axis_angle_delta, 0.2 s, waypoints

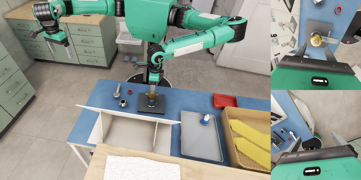R 699 -240 301, 0 0 -100, 0 -100 0, 110. L 594 251 162, 0 1 -100, -95 -31 -1, 64. Camera 1162 432 759, -61 -31 -72, -44 90 -1

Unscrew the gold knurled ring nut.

right position: 0.0 0.0 0.0
left position: 0.0 0.1 -1.5
